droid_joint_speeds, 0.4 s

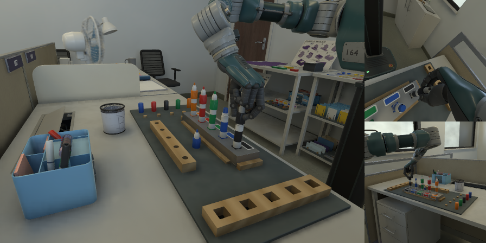R joints 98 29 -109 85 -48 67 103, 504 -9 135, 2 -7 -100, -51 86 -7, 15, tips 12 33 126, 22 63 124, 4 64 123, -10 40 66, -21 39 59. Torso joints 623. Base. Camera 840 393 304, -38 -85 -36, -92 40 3

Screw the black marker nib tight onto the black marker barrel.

[0.35, 0.21, -0.44, 0.57, -0.43, -1.01, 1.61, 1.00, 0.000, 0.000, 0.000, 0.000, 0.000, 0.000, 0.000, 0.000, 0.000, 0.000, 0.000, 0.000, 0.000, 0.000, 0.000, 0.000, 0.000, 0.000, 0.000]
